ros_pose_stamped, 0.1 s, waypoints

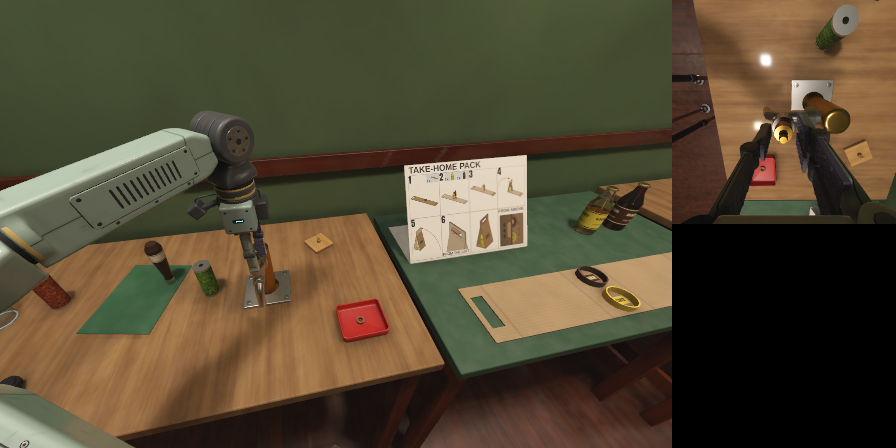R 655 61 991, 0 0 -100, 100 -3 0, 31. Base. Camera 241 -19 1363, 78 -18 -60, -22 -98 0
pose: {position: {x: 0.6553, y: 0.0609, z: 0.9914}, orientation: {x: 0.719, y: 0.695, z: 0.000, w: 0.000}}
gripper: {position: 0.0314}
base: {forward: 0.0000, left: 0.0000, turn_left: 0.000}

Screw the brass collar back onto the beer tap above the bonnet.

pose: {position: {x: 0.6550, y: 0.0602, z: 0.9910}, orientation: {x: 0.548, y: 0.837, z: 0.000, w: 0.000}}
base: {forward: 0.0002, left: -0.0003, turn_left: 0.000}
